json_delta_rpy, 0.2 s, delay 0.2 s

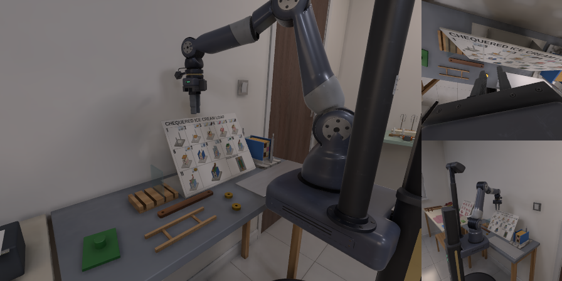R 486 210 303, 0 -2 -100, 57 -82 1, 26. Base. Camera -186 622 385, 78 -57 -25, -59 -81 0

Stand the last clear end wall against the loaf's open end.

{"arm": {"position": {"x": -8.9, "y": 44.9, "z": -29.7}, "rotation": {"roll": 0.3, "pitch": 0.2, "yaw": -6.9}}}
